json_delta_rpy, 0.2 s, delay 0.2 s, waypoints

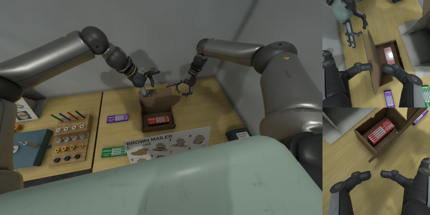R 557 -241 958, -25 44 -86, 69 71 16, 19, tips 0 -20 129, 23 101 131, 0 16 131, -23 102 130. L 513 -51 1098, 0 -53 -85, -92 34 -21, 19, tips 0 20 129, 23 -101 131, 0 -16 131, -23 -101 131. Base. Head -12 58. Camera 124 -15 1536, 52 -11 -85, -21 -98 0

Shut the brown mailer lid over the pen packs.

{"right": {"position": {"x": 4.1, "y": 6.7, "z": -4.9}, "rotation": {"roll": 0.1, "pitch": 1.6, "yaw": -1.8}, "grip": 0.09, "thumb": {"thumb_x": 0.0, "thumb_y": 3.5, "thumb_z": -0.1}, "index": {"index_x": 0.0, "index_y": 1.3, "index_z": -1.3}, "middle": {"middle_x": 0.0, "middle_y": -5.0, "middle_z": 0.0}, "ring": {"ring_x": 0.0, "ring_y": 0.3, "ring_z": -1.3}}, "left": {"position": {"x": 12.7, "y": -0.1, "z": -4.0}, "rotation": {"roll": -0.2, "pitch": 2.7, "yaw": 8.5}, "grip": 0.06, "thumb": {"thumb_x": 0.0, "thumb_y": -5.7, "thumb_z": -0.1}, "index": {"index_x": 0.0, "index_y": -1.9, "index_z": -1.4}, "middle": {"middle_x": 0.0, "middle_y": 5.0, "middle_z": 0.0}, "ring": {"ring_x": 0.0, "ring_y": -1.3, "ring_z": -1.6}}, "base": {"forward": -0.1, "left": 0.4, "turn_left": 0.0}}
